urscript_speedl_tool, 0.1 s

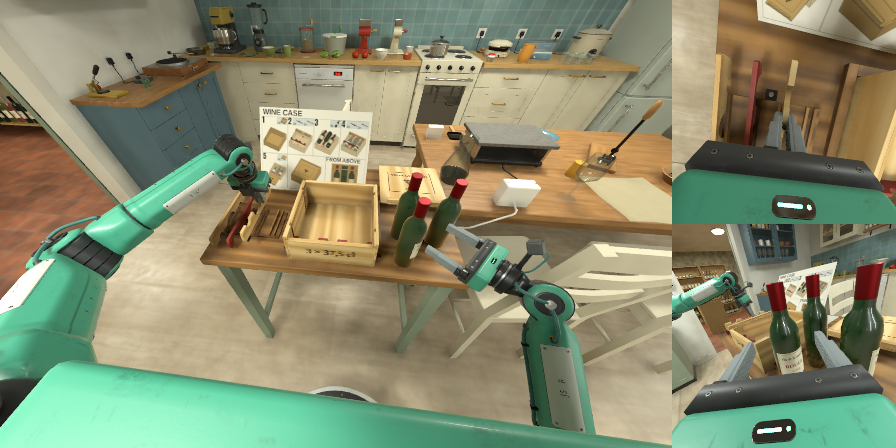R 252 410 341, -69 1 73, 73 0 69, 88. L -254 484 581, 2 96 28, 99 1 -11, 7. Base. Head 7 46. Camera 566, 0 72 69, 100 0 0

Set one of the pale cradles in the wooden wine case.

speedl(in_tool([0.000, 0.000, 0.000, 0.00, 0.00, 0.00]), a=5) # right
rq_move(51) # right
speedl(in_tool([0.060, 0.054, -0.170, -0.09, 0.01, 0.29]), a=5) # left
rq_move(255) # left
set_base([0.000, 0.000, 0.00])
set_head([0.00, 0.00])
